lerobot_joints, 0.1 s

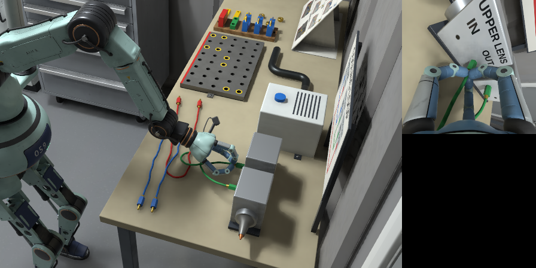R joints -6 50 99 8 -41 56, 719 61 56, 91 1 -41, 21 -87 44, 3, tips 0 -10 134, 6 3 130, -10 5 134. Torso joints 297. Base. Camera 839 -858 1053, -18 70 -69, 96 28 4
{"j1.pos": -6.4, "j2.pos": 50.3, "j3.pos": 98.7, "j4.pos": 8.4, "j5.pos": -41.5, "j6.pos": 56.3, "grip.pos": 2, "thumb_x.pos": 0.0, "thumb_y.pos": -9.9, "thumb_z.pos": 133.9, "index_x.pos": 6.5, "index_y.pos": 3.5, "index_z.pos": 130.2, "middle_x.pos": -9.9, "middle_y.pos": 4.9, "middle_z.pos": 133.7, "t1.pos": 296.7, "forward.pos": 0.0, "left.pos": 0.0, "turn_left.pos": 0.0}

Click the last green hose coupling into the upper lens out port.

{"j1.pos": -6.4, "j2.pos": 50.2, "j3.pos": 98.6, "j4.pos": 8.4, "j5.pos": -41.2, "j6.pos": 56.3, "grip.pos": 8, "thumb_x.pos": 0.0, "thumb_y.pos": -16.9, "thumb_z.pos": 132.9, "index_x.pos": 14.5, "index_y.pos": 8.5, "index_z.pos": 132.2, "middle_x.pos": -13.9, "middle_y.pos": 7.9, "middle_z.pos": 132.7, "t1.pos": 296.7, "forward.pos": 0.2, "left.pos": 0.0, "turn_left.pos": 0.0}
